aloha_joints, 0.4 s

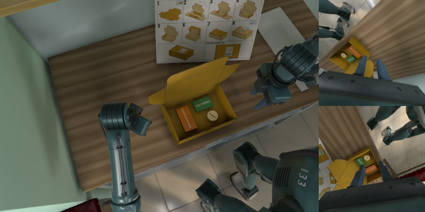R joints 99 30 -70 117 109 -101 33, 334 -60 1086, -1 13 -99, -85 52 7, 40. L joints 80 49 -55 86 92 -105 -30, 512 269 1046, 4 -26 -97, 92 39 -6, 29. Torso joints 370. Base. Camera 310 349 1793, 26 -21 -94, -62 -78 0
[1.392, 0.859, -0.968, 1.505, 1.608, -1.838, -0.519, 0.26, 1.721, 0.529, -1.215, 2.051, 1.901, -1.758, 0.575, 0.36, 0.370, 0.000, 0.000, 0.000]

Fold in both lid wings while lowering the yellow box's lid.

[1.392, 0.861, -0.968, 1.507, 1.609, -1.838, -0.518, 0.26, 1.721, 0.530, -1.215, 2.052, 1.901, -1.758, 0.576, 0.36, 0.370, -0.020, 0.035, -0.070]
